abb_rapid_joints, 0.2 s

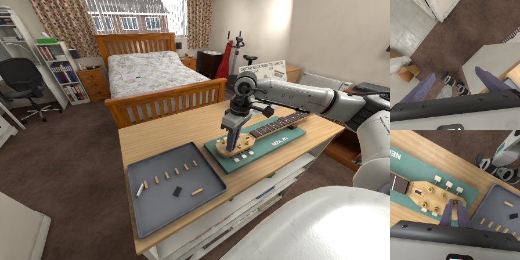R joints 79 77 -74 113 -90 96 -158, 393 -382 67, 0 0 -100, -23 97 0, 15. L joints 122 59 -104 99 -72 101 -93, 439 322 202, 0 0 -100, 74 -68 0, 128. Torso joints 365. Base. Camera 142 -46 466, 66 -42 -62, -54 -84 0
T_ROB_R: MoveAbsJ [78.8,76.8,-74.2,112.6,-90.5,95.6,-158.1], vmax, fine, tool0;
T_ROB_R: g_MoveTo 14.7;
T_ROB_L: MoveAbsJ [121.9,58.7,-104.2,99.0,-71.6,100.8,-92.5], vmax, fine, tool0;
T_ROB_L: g_MoveTo 128.0;
Set_torso [364.7];
Set_base [0.0,0.0,0.0];

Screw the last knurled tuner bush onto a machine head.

T_ROB_R: MoveAbsJ [77.7,77.1,-73.3,112.2,-90.7,95.5,-129.8], vmax, fine, tool0;
T_ROB_R: g_MoveTo 0.0;
T_ROB_L: MoveAbsJ [121.9,58.6,-104.2,98.9,-71.5,100.8,-92.5], vmax, fine, tool0;
